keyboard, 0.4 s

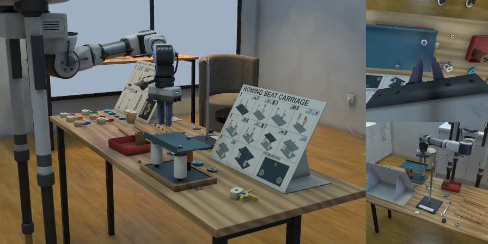R -60 371 1614, 1 100 0, -74 0 67, 22. Base. Camera 539, 0 23 97, 100 0 0

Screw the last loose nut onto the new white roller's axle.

> a66 f15 w48 q17 z3
